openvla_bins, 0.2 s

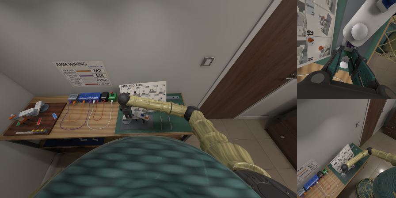R -169 140 860, -1 60 80, 5 80 -60, 23. Head 4 52. Camera 884, 0 -61 -79

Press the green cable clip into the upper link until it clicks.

128 128 130 128 129 128 0 128 128
